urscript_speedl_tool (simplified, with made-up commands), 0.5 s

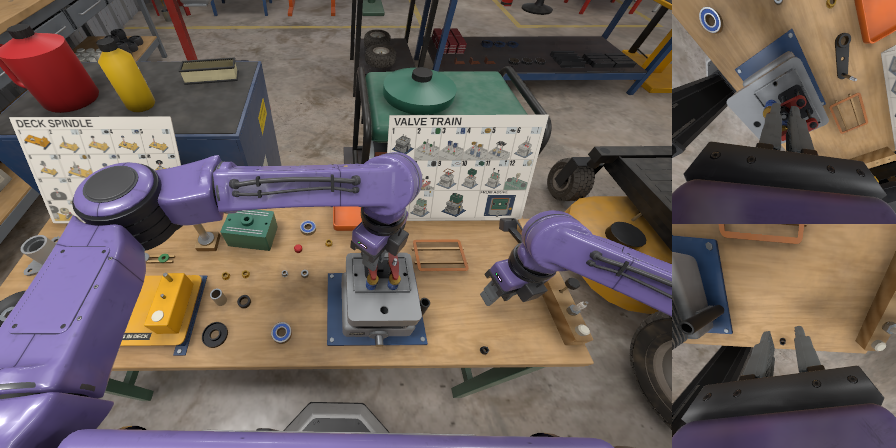R 336 585 250, 0 100 0, 97 0 26, 31. L 73 501 288, 0 100 0, 65 0 76, 13. Base. Camera 717, 0 80 60, 100 0 0

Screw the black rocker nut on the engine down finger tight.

right: speedl(in_tool([0.000, 0.000, 0.000, 0.00, 0.00, 0.00]), a=5)
right: rq_move(172)
left: speedl(in_tool([0.000, 0.000, 0.000, -0.01, -0.01, 2.10]), a=5)
left: rq_move(255)
set_base([0.000, 0.000, 0.000])
